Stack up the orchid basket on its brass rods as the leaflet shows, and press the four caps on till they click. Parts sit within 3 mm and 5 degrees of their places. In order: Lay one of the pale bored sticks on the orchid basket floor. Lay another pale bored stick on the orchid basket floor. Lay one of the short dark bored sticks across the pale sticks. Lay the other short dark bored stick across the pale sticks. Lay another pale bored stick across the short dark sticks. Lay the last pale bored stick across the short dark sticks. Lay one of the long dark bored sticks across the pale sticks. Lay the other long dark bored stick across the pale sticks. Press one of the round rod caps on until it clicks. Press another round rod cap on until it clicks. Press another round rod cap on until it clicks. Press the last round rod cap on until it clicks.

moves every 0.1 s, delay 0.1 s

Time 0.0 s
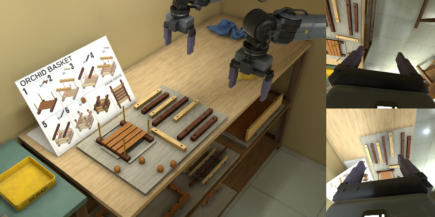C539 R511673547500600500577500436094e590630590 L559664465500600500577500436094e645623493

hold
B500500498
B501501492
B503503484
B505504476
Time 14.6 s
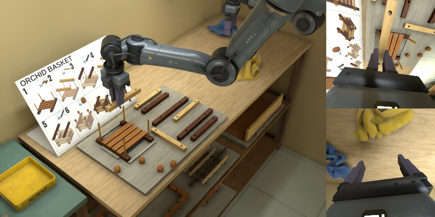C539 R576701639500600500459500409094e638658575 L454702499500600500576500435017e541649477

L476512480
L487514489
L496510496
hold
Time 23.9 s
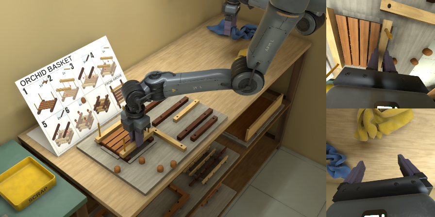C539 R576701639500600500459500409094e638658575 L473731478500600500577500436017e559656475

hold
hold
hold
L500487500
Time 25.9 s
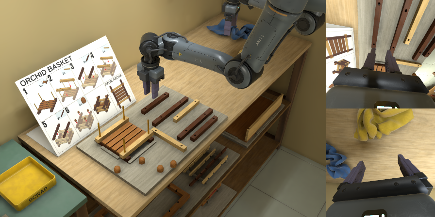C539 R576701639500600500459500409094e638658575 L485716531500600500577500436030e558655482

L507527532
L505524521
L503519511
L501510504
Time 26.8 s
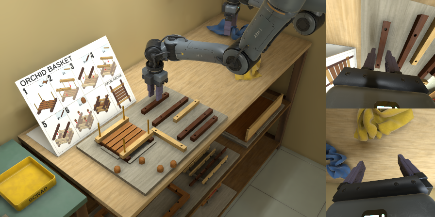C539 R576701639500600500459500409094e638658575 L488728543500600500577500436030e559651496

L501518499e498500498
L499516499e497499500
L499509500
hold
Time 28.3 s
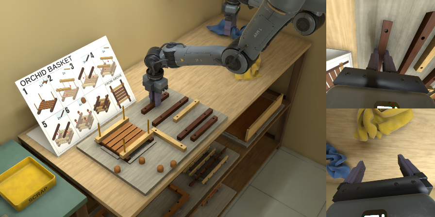C539 R576701639500600500459500409094e638658575 L488737543500600500577500436017e557651496

L496483489500509500500
L494484484500514500500
L493485482500517500500
L493486482500518499500
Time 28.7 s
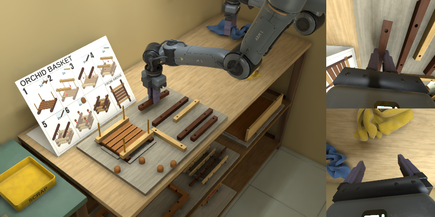C539 R576701639500600500459500409094e638658575 L487729539499600500568501427017e559653491

L493487483500518499500
L494488484500517500500
L494488484500517500500
L494488484500518500500
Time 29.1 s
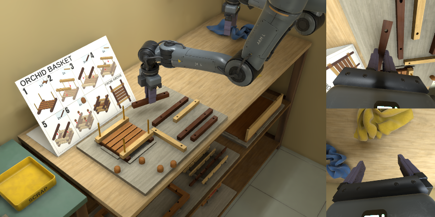C539 R576701639500600500459500409094e638658575 L484723531500600500546500411017e559655484

L493488484500518500500
L494489485500517500500
L494489485500517500500
L494489485500518500500
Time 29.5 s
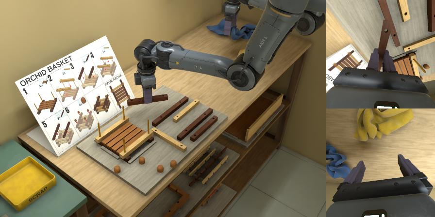C539 R576701639500600500459500409094e638658575 L481718524500600500520500402017e560656480

L494489484499518500500
L494489484499517500500
L494490484500517500500
L493490484500518500500
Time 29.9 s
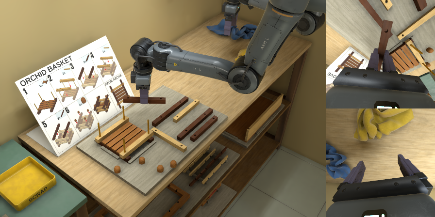C539 R576701639500600500459500409094e638658575 L478713517499600500493500400017e559656477

L493490484500518499500
L493490483500517499500
L493491482500517500500
L493492480500518500500
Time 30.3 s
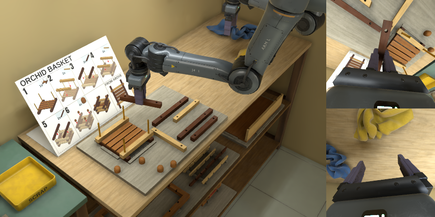C539 R576701639500600500459500409094e638658575 L475709510500600500466500406017e559656476

L492495480500517500500
L492500481500515500500
L494505487499512500500
L497508494500508500500
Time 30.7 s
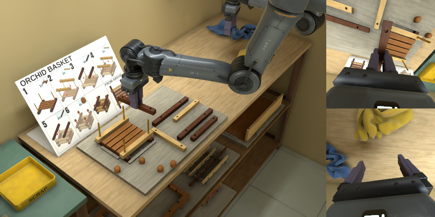C539 R576701639500600500459500409094e638658575 L472707501500600500443500418017e558656476

L499505498500504500500
hold
L500500500
hold
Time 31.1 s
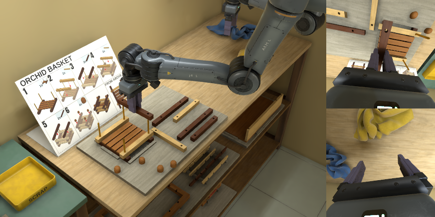C539 R576701639500600500459500409094e638658575 L471709499500600500437500423017e557656475

L500501500
L500504501500500501500
L500508501
L500512500
L499515500501500500500
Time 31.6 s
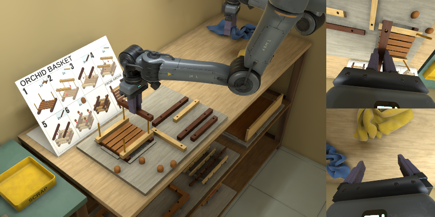C539 R576701639500600500459500409094e638658575 L471711500500600500437500423017e557656474

L499525500
L500533500
L500531500
L500523500500500500513
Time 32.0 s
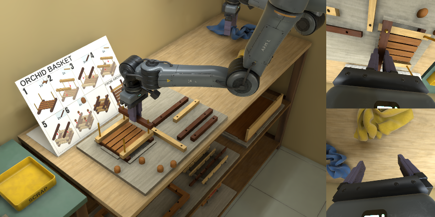C539 R576701639500600500459500409094e638658575 L471722500500600500437500423017e556655472

L500512500
hold
hold
hold
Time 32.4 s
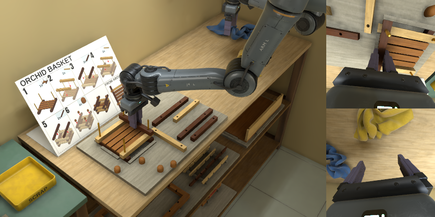C539 R576701639500600500459500409094e638658575 L471728500500600500437500423017e554655472

hold
hold
hold
L500487500
L501474500500498500500
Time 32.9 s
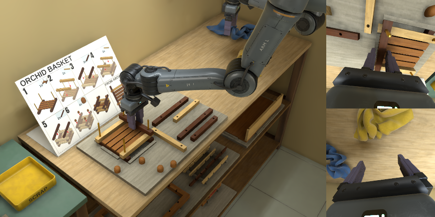C539 R576701639500600500459500409094e638658575 L471728500500600500437500423030e555655472

L505468501500491500500
L511468501500485500500
L519472501500483500500
L525479501500482500500
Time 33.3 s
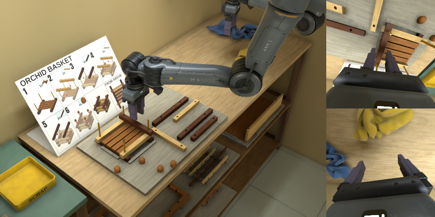C539 R576701639500600500459500409094e638658575 L473715500500600501447500415030e560656473

L528487502500482499500
L529493502500482499500
L530496502500482500500
L530499502500482500500
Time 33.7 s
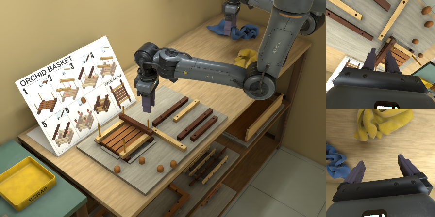C539 R576701639500600500459500409094e638658575 L485708501500600501472501404030e571658472

L529502502500482499500
L528503502500482499500
L527504502500483500500
L527505502500483500500
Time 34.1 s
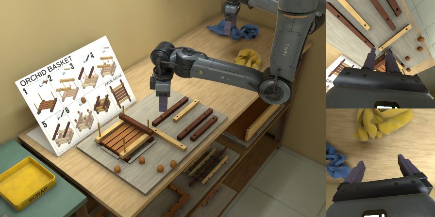C539 R576701639500600500459500409094e638658575 L498708502500600501499501400030e582659466

L528507502500482500500
L527508502500482500500
L527509501500482499500
L527509502500483500500
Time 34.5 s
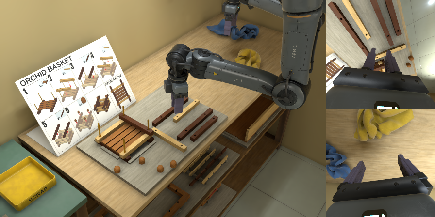C539 R576701639500600500459500409094e638658575 L510711502499600500526500404030e590658459

L527511502500483500500
L527513502500482500500
L527514502500482500500
L527516502500483500500
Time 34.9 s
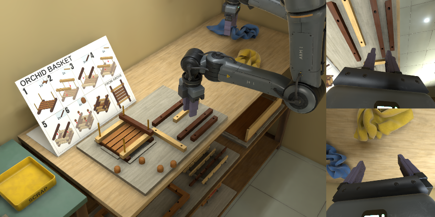C539 R576701639500600500459500409094e638658575 L522716503499600500552500414030e597656453

L526519502500483500500
L523521501500484500500
L515519501501488500500
L508516501501492500500
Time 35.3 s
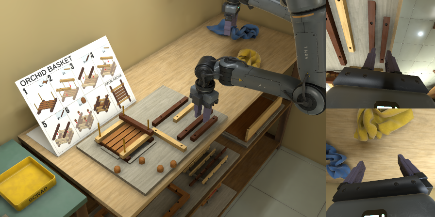C539 R576701639500600500459500409094e638658575 L533724504499600500572500431030e602653449

L503509501500496500500
hold
hold
hold
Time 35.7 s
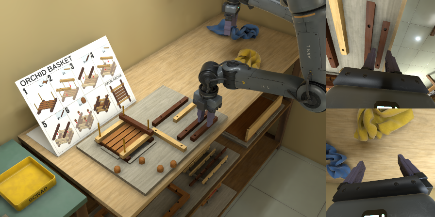C539 R576701639500600500459500409094e638658575 L536729504500600500577500436030e605653451

L500509500
L500517500
L501518500
L500515500
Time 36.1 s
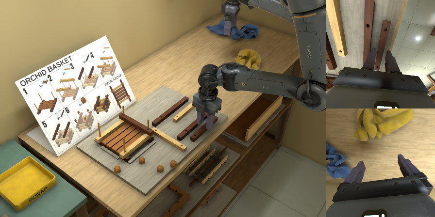C539 R576701639500600500459500409094e638658575 L536732504500600500577500436030e606653454

L500509500
hold
hold
L500500500500500500470
